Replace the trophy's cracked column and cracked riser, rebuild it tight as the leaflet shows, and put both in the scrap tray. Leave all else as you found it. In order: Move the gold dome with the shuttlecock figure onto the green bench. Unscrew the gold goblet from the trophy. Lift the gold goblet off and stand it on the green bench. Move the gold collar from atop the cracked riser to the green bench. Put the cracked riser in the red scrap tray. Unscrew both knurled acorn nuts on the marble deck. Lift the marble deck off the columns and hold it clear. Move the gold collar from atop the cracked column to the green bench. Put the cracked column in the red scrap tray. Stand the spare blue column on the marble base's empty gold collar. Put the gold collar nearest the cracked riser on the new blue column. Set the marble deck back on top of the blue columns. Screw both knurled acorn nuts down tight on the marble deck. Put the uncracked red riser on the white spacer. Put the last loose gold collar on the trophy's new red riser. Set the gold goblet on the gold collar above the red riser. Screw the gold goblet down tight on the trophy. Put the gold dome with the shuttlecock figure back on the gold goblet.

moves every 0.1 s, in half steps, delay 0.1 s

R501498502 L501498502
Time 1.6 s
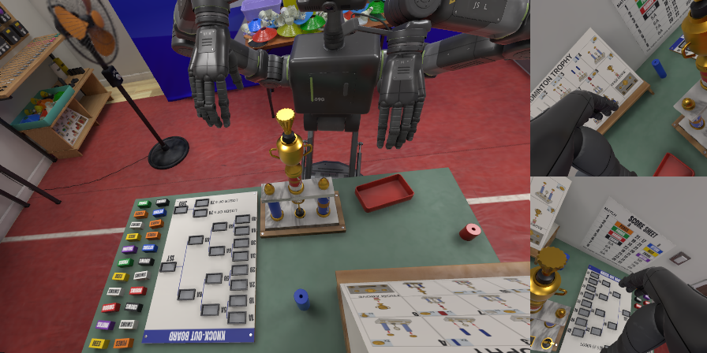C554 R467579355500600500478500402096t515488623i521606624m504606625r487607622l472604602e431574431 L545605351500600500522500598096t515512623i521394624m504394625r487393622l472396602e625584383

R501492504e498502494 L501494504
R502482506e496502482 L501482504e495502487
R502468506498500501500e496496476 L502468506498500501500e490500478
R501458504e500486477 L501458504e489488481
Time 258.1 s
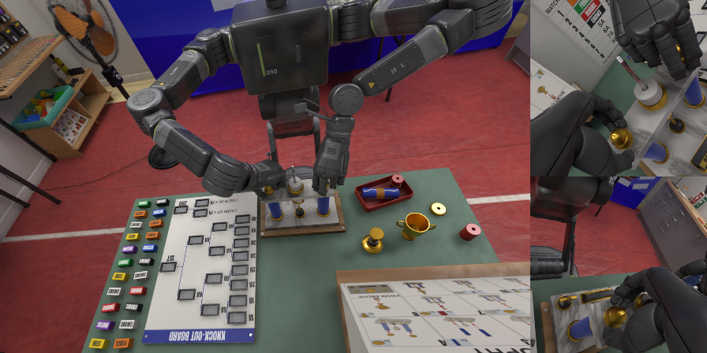C554 R475645343501600500554499584031t516524624i524570625m506570625r490540565l479539559e412592374 L513645343499600500523500597029t517474624i524431625m506431625r490460566l478461559e591569387

R498500500498396502500 L498500500500394498500t499501501
R500500502498398502500e585488485 L500500502502394498500t498502501
R500498502498418502500t499499500 L500500504502416498500m500499500
R500498502498458502500e532488496 L500500504500458498500t499501500
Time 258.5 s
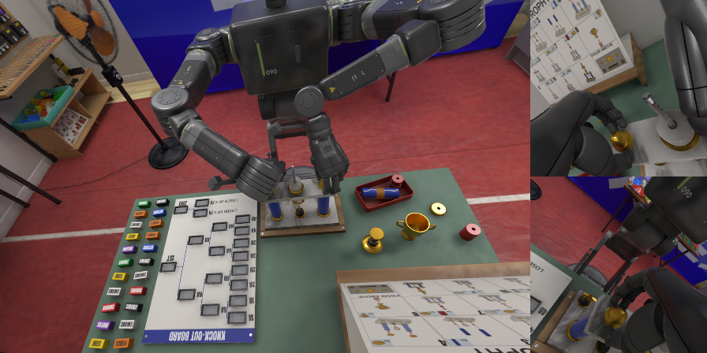C554 R475645343501600500487500599031t515524624i524570625m506570625r490540565l479539559e428590371 L513645342499600500454500589031t515476624i524430626m506430625r490460566l478461559e574568379

Rl500500501
hold
Lt501500500
R498498502500502500500t500505500i500495500m500495500r500500501 L498500504502502498500t501495500i500506500m500505500
R498498502500506500500 L498500504502506498500
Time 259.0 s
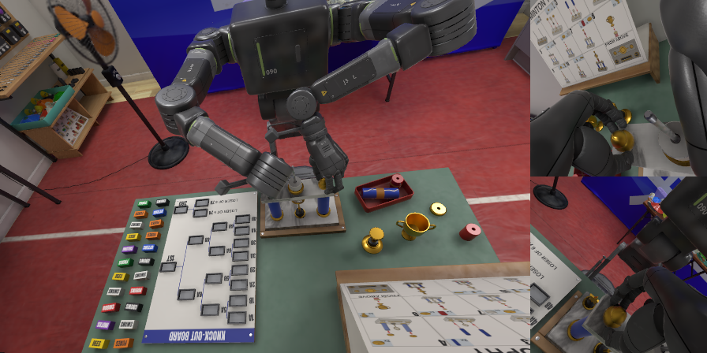C554 R475645343500600500482500598029t515524624i524569625m506569625r490540566l479539560e429590371 L513645342500600499450500587030t514476624i524431626m506431625r490460566l478461559e573568379

R500500502500514500500i500495500m500495500 L498500502500512500500t501495500i500506500m500505500
R500500502500522500500t500499500i500495500m500495500 L500500502500520500500t500495500i500504500m500505500
R498500502500534500500i499499500m500495500e480500502 L502500502500534500500t501498499i500502499m500501499e532498513
R498500500500552500500t501502500i499498500m500499500 L500500502500552500500t501488497i499507498m500505498r500499499l501500499
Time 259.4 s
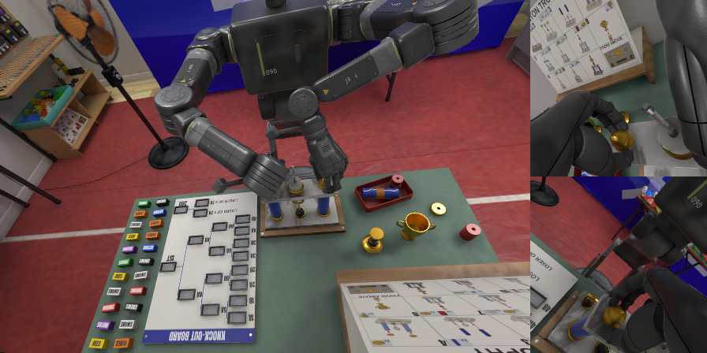C554 R475645343500600500498500600024t514525625i524564626m506564626r490540566l479539560e426590371 L513645342500600499464500593024t516474625i524436626m506435626r490460566l478461559e577568380

R500500500500572500500t502514497i499495498m500496498r500500498l500500499 L500500502502572500500t501477493i498511496m500509496r500500497l501500497
R500500500500592500500t503524493i499490497m500491496r500500497l500500497e423502517 L500500502502592498500t501471490i498515495m499512495e578510536
R500500500500600498500t503530489i498486495m499486493l501500497 L500500502500598500500r500500497l501500497
R500500502500594498500t503528490r500500497l501501497 L500500504498592500500t500472489i498515495m500512495r500500497e560508536
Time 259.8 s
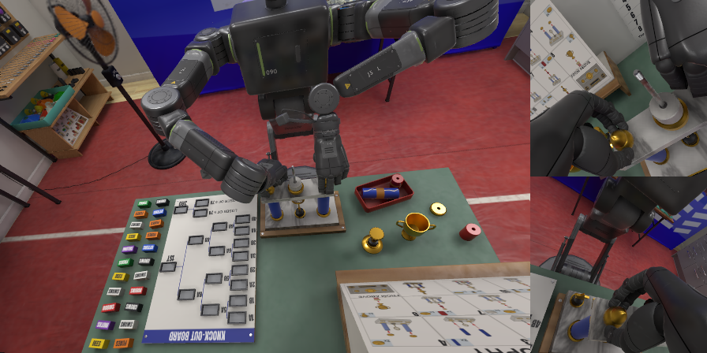C554 R475645343499600500549500587021t514528624i524563625m507564625r490540564l479539558e412591374 L513645342501600501516499599020t516472624i524437625m506436625r490460563l479461556e591570387

R500498502500584500500m499485493r500500497l501501497 L502500504500584500500r500500497l500500498e537494528
R500498502500576500500t505528490m500485494r500500497 L502500502500576500500r500500497l500500498
R500498502498568498500r500500497l500500498e443484530 L502500502500568502500
R500498502498562498500 L500500502500562502500r500499497l500499498
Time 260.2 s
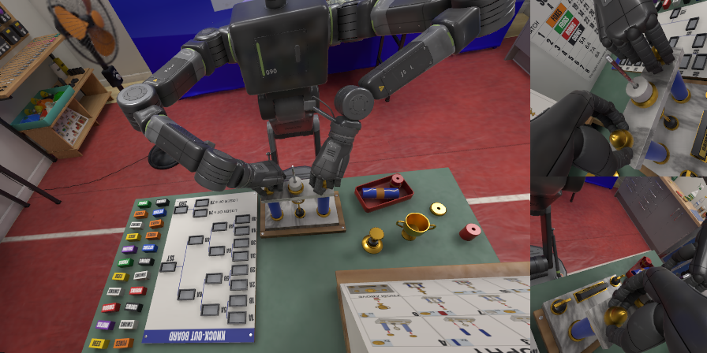C554 R475645343500600500590500544019t513528624i524562625m506564625r491540560l479540554e398588381 L513645343501600500569500573020t515471624i524437625m507436625r490460560l479461554e597570391

R500498502500562500500r500501497l500500498 L500500500500562500500e522562496
R500498502500566500500 L500500500500568500500e519594488
R500498502500570498500 L502498500502572500500r500499499l500499499e506602483
R500498502500570498500t506528490r499501499l500501499e481444526 L502498500502570500500e490592479
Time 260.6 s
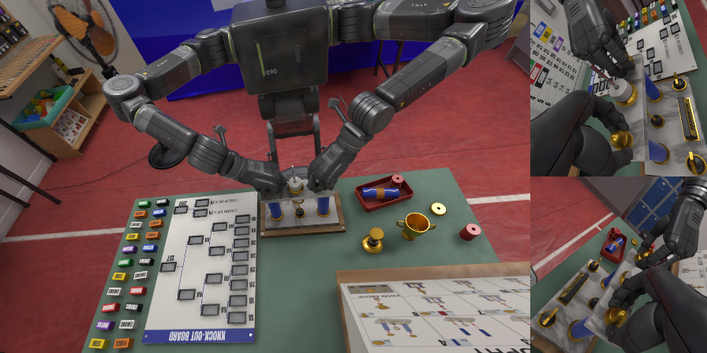C554 R475645343499600500600501499019t513528624i524562625m506564625r491541557l479540552e390583387 L513645343500600499594500533020t515472624i525437625m507436625r490459557l479459552e600586389

R498498502500564500500 L502500500500564500500
R500500500500560500500e512424515 L502500500500560500500r499499499l500499499
R500498502500558500500r500501499l500501499 L502500502502558500500
R498500502502556500500e519448508 L500500500502556500500
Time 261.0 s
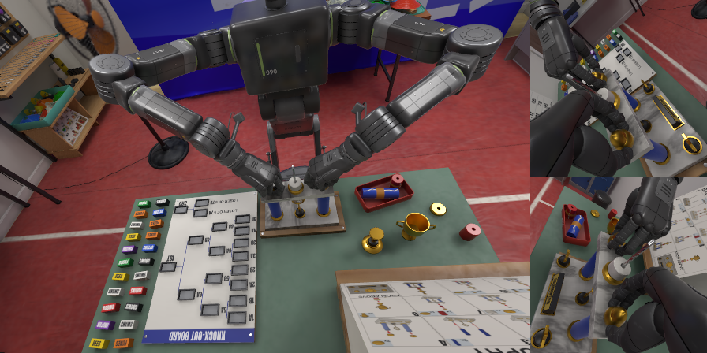C554 R475645343500600500586500449019t513529624i525562625m506564625r490542557l478541551e391567390 L513645343500600500598500482020t515471624i525437625m507436625r490458556l478458551e595595385

R500500502502554500500e508486501 L500500500500554498500
R500500504500556500500e501510494 L500500502500556498500
R500500504500558502500 L500500502500558498500
R500500502500558500500 L500500500500558498500
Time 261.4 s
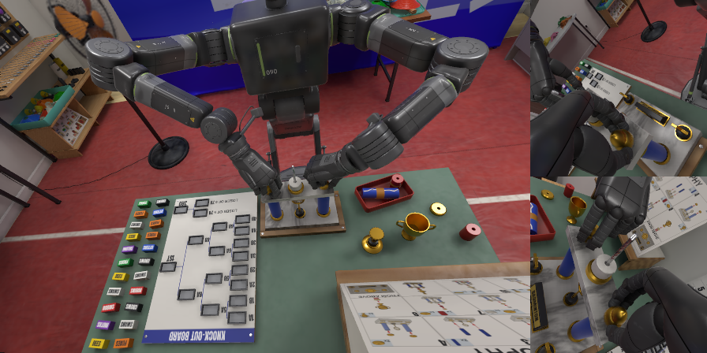C554 R475645343500600500564500423019t513529624i525563625m506564625r490542556l478542551e393566390 L513645343499600500586500449020t516471624i525437625m507436625r490458556l478458551e586597380

R500500502500558500500t507527490i497486495r500501500 L500500502500558498500
R500498502500558500500 L500500502500556498500e443492474
R500500502502558502500 L500500500500556498500
R500500502502560502500e546494475 L500500502500558498500
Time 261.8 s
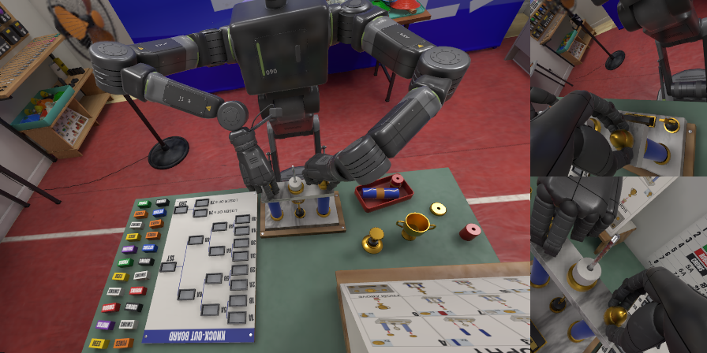C554 R475645342500600500522500402019t514529624i525563625m506564625r490543556l478542551e398567386 L513645343499600500554500416020t516471624i524437625m507436625r490458556l478458551e575596375

R500500502500560500500 L500500502500558498500
R500500502500558500500e552488478 L500500502500558498500
R500500502502558502500 L500500502500558498500
R500500502502558502500t508528490m499485493 L500500502500558498500e451474489
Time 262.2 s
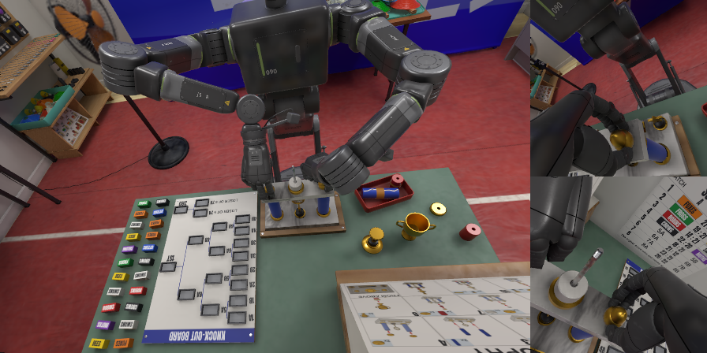C554 R475645342501600500485500401019t514528624i525562625m506564625r490543556l478542551e409564382 L513645343499600500520500402020t516471624i524437625m507436625r490458556l478458551e565595372

R500500502500558500500 L500500502498558498500e455460493
R500500504500544500500 L500500502498546498500e465468496
R500498504500522502500
hold
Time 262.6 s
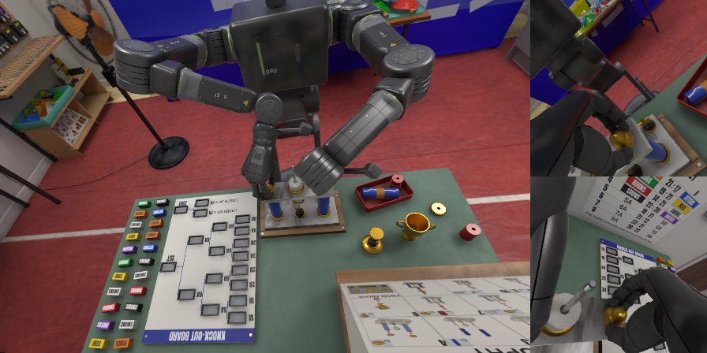C554 R475645342501600500452500412019t514529624i525563625m505563625r490543556l478542551e417565379 L513645343500600500484500401020t516472624i524437625m507436625r490458556l478458551e558589371

hold
L500498502500500500500
hold
hold
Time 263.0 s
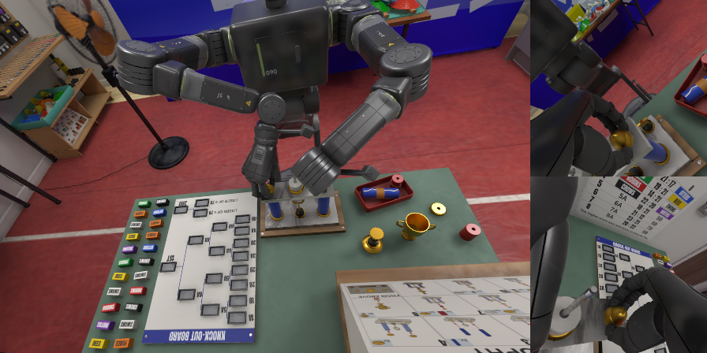C554 R475645342500600500451500413019t514529624i525563625m505563625r490543556l478542551e417564379 L513645342500600501484501401020t516471624i524437625m507436625r490458556l478458551e558589371

hold
L500498502500500500500
hold
Lt500473490m499514494r500499500
hold
Rt506526490i497486495 Lt500474491i497514495m499513494
R500500502500498500500t503513496i498493498m500493497 L500498502498498500500t500487497i499507499m499506498
R500500502500494500500t500499500i500501500m500500501 L500500502498496500500t501500500i501500500m500500501r500501500
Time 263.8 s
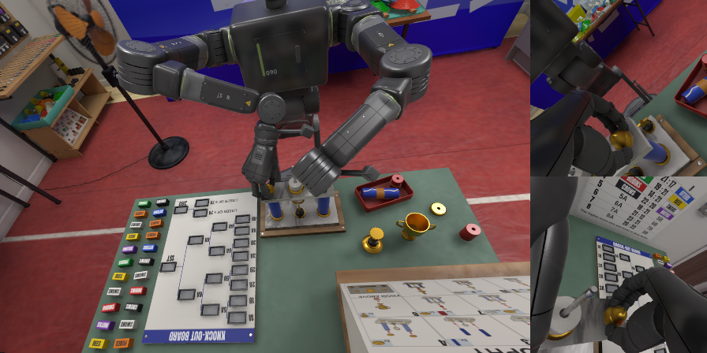C554 R475645342500600500452500412019t514528624i524563625m505564625r490543556l478542551e417564379 L513645342500600501485500401021t515472624i524437625m507435625r490457556l478458551e559589371

R500500502500488500500m500501500 L500500502498488500500t500501500i500499500m500499500
R500500502500480500500t500499500i500502500m500502500 L500500502500478500500t500501500i500498500m500499500
R500500502500464500500t500499500i500502500m500502500 L500500502500464500500t500501500i499498500m500498500
R500500502500446500500t499497500i500503500m500503500 L498500502500448500500t500503500i500496500m500497500
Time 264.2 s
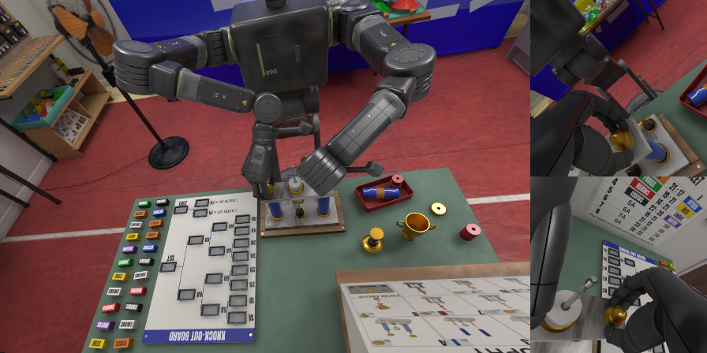C554 R475645343500600500466500406024t515526624i525566625m505566625r490543556l478542551e412565380 L513645342500600500501500400025t515474624i525435626m507433626r490458556l478458551e561590372

R498500502500430500500t499496500i500505500m501505500r500500503l500499501e436504523 L500500502500430500500t500504499i500495499m500496499e551502510
R498500502500418500500i499505500r500500504l501498505 L500500502500418500500t500502499
R500500502500408498500t500497500i499504500m501504500r500496505l500499504e427512534 L500500502500410500500t501501500i500497500e579498523
R500500502500406498500t500499500i499503500r500498505l500499503 L500500502500408502500i500500501m501499500
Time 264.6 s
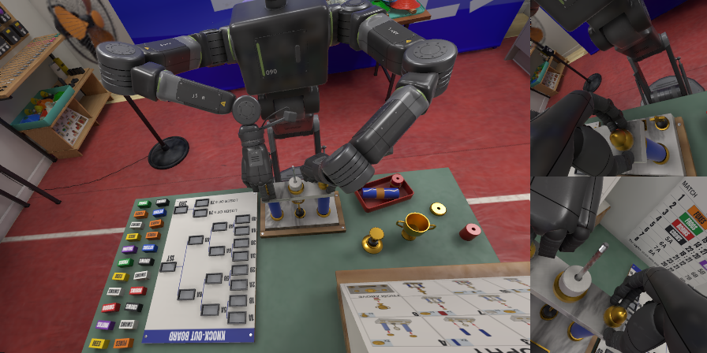C554 R475645342500600500523500403032t514523624i523571625m506570625r490542560l478540555e398566386 L513645342501600500555500417032t515477624i525430625m507429625r490458556l478458551e575590375

R500500504500416500500t500501500r500500503l501498503e455506527 L502498504500416502500t500499501i499500501m500500501r500502510l501503509e580494529
R500500502500428500500i500499500m501500500r500500504l501499505e478492519 L502500502498428502500t501490498i499503499m499504499r500501509l501503508
R500500500500438498500t501508499i500496500m500496499l500500503 L502500502498438500500t501480495i498508498m499510497r500500504l501501504
R500500500500440498500t502517496i500492499m499492498r500500499l500501499e482524502 L502500502500440500500t500502500i500498500m499500500r500500502l500500502
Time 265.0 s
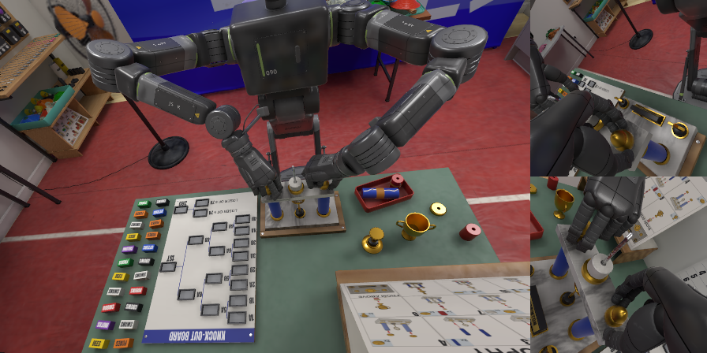C554 R475645343500600500571500429031t515525624i523571625m507570625r490540565l479539559e392566390 L513645342501600500591499458023t515471623i524434624m506433624r490460564l479461558e589588381

R500500500500440500500t502523493i499489497m499489496r500500497e473558495 L498498504500442502500i500496501r500500502
R498498500500440500500t501515495i500493498m500494498l501501497e471584491 L498498502500440502500t501507501i500495501m500497501
R500498498500452498500t499508498i500499500m500498500r500500497l501501498 L500498502500452500500t501504501
R502498500500474498500t497504499i500500501m500499500l501501498e493540495 L502498502498476500500t500501501i500497501
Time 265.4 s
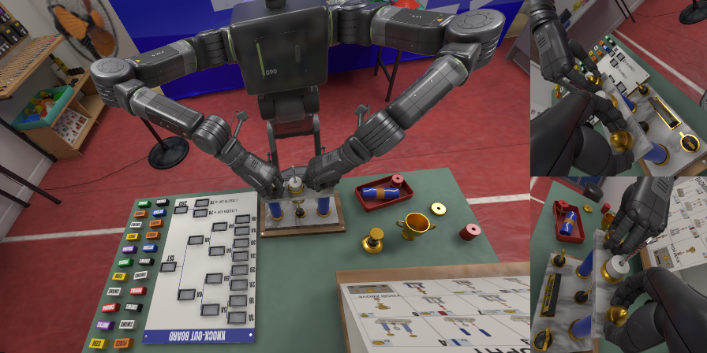C554 R475645343500600500593500463021t518530623i523566624m506566624r490541562l479540556e387579389 L513645343500600500600500498032t515477624i524430625m506430625r490460566l479461559e596585387

Rt496497501i500503501m500502501r500500497l500500498 Lt500499500
Rt496497501r499501498
R500498500r499500501l500500501 L500500502500500500500i500499500
Rt498497500m500502500r500499506l500499505
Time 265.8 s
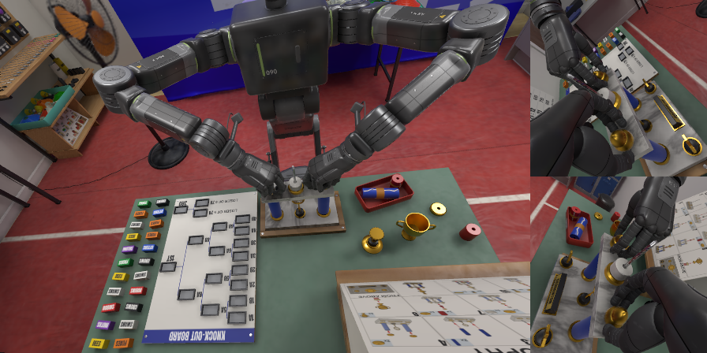C554 R475645343500600500594500467027t517526624i523569625m506568625r490541561l479540555e387581389 L513645343500600500600500501032t515476624i524429626m506430625r490460566l479461559e597584387

Rt498497500 Li500501500
Rt498500500i500496500m500496500r500500504l500499504 Lt500496500i500505500m500504500
Rt499499500m500496501 Li500506500
Ri500495500 Lt500496500i500507499m500505500
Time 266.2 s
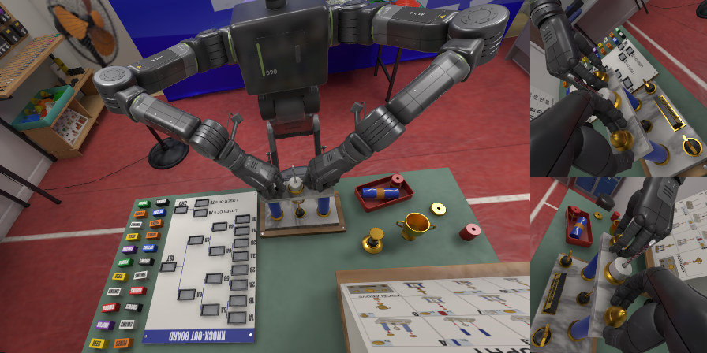C554 R475645343500600500594500467026t516525624i523566625m506566625r490540566l478539560e387581389 L513645343500600500600500501026t515474624i524433626m506433625r490460566l479461559e597584387

Ri501500500m500498500 Lt500501500i500507499m500504500
Rt500509498i500496499m500496498r500500499l501500499 Li500503500m500505500
Rt501520495i499491497m500492496r500500497l501500497 L500500502t500492498i499504499m500503499r500500499
Rt502528491i498487496m500488495 Lt502480494i498508497m500507496r500500497l500500498
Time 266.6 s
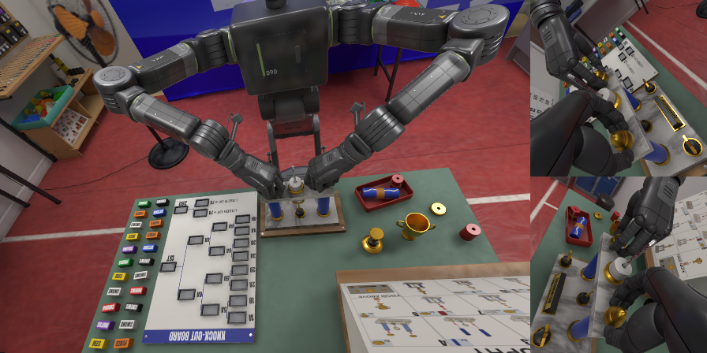C554 R475645342500600500594500467022t515528624i524565625m506564625r490540565l479539559e387581389 L512645343500600500600500501024t515474624i524436626m506436625r490460566l479461559e597584387

Rt502519495i498490497m500491497r500500497l501500497 Lt503470489i498513495m499511494l501500497
Rt502516495i499491497m500492497r500500497l501500497 Lt503472490r500500497
Lt502480494i499510497m499508497r500500497l501499497
Rr500500497l500500498 Lt502482495r500500497
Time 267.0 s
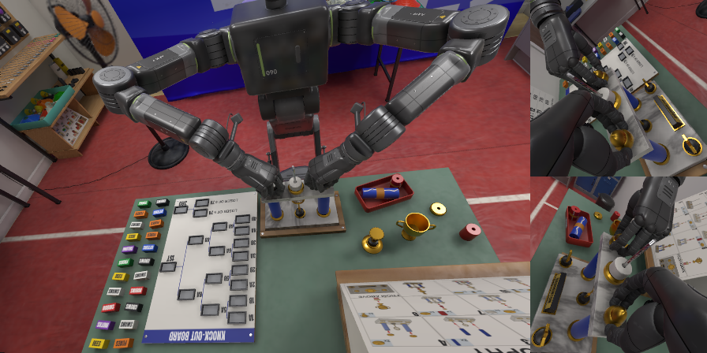C554 R475645342500600500594500467021t515529624i524565625m506564625r490540561l479539555e387581389 L513645342500600500600500501021t515472624i524436625m506436624r490460562l479460556e597584387

Rl500500498 Lr500500497l500500498
Rr500501497l500501498 Lr500499497l500500498
R502498504500504500500 L500498502500504500500
R502498504500514500500 L500498502500514500500r500499498l500499498
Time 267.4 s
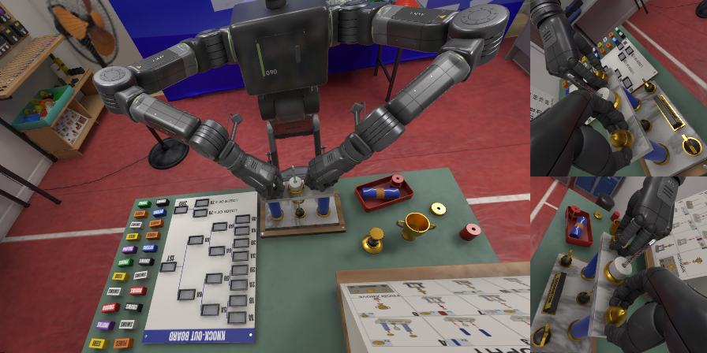C554 R475645342500600500594500465021t515528624i524565625m507564625r490541558l479540553e387581389 L513645343500600500600500500021t515472624i524436625m506436624r490459558l479460553e597584387

R500498502500526500500t503518494m499491496r500501499l500501499 L500500502500526500500
R500498502500542500500t504521493i498490497m499490496 L500500502500542500500t502480494i498510497r500499498e474512481
R500498504500552500500t505523492i498488497m499488495r499501499l500501499 L500500502500552500500t501479493i498511497m500509497l500499499
R500498504500556500500t505522493i498489497m500489496r499501499l500501499 L500500502500556500500t500476492i498513496m501510496r499499499
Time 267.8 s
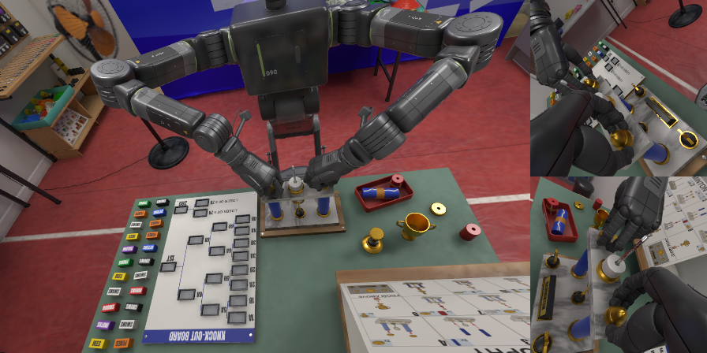C554 R475645343500600500581500441020t514529623i524564625m506564625r490541557l478541552e388575390 L513645342500600500596500472020t518471624i524436625m505437624r490458557l478459552e592587383

R500498502500556500500t505523492i498488496m500488495 L500500502500556500500t499475491i498514496r499499499
R500500502500556500500t506524491r500501499 L500500504500556500500i498514495m500511495e455510475
R500498504500558500500t506525491r500501499 L500500504500558498500
R500498502500558500500 L500500504500558498500
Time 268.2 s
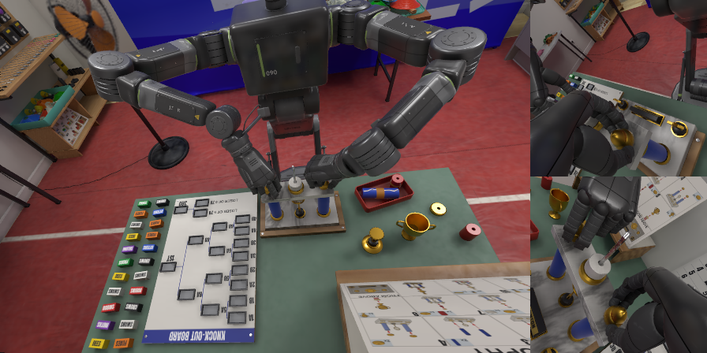C554 R475645343501600500546500411020t513529623i524564625m507564625r490543556l478542551e391571389 L513645342500600500573500432019t518471624i524436625m505437624r490457556l478458551e583590378

R502498502500558500500 L500500504500556500500
R502498502500558502500e540488477 L500500504500558500500e447500478
R500498502500550502500 L502500502500550498500t496475491m501510496
R500498502500536500500t508525491 L502498504500534498500
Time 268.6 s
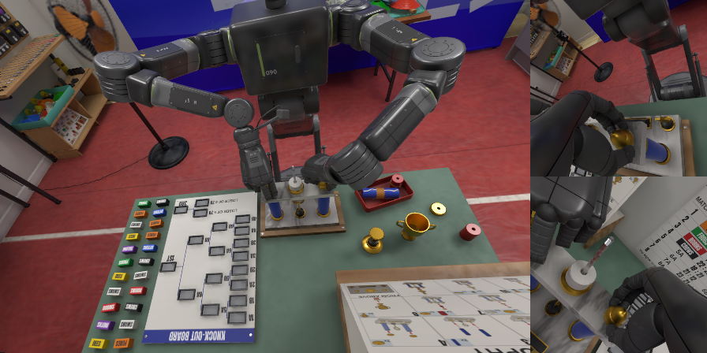C554 R475645343500600500510500401020t513529623i524564625m507565625r490543556l478542551e399570384 L512645342500600500543500410019t519471624i524436625m505437624r490457556l478458551e572590374

R500498502500524500500 L502498504500524500500
R500498502500520500500 L502500504500520500500
R500498502500520500500 L502500504500520498500t494475491
R500498502500520502500 L502500504500518498500
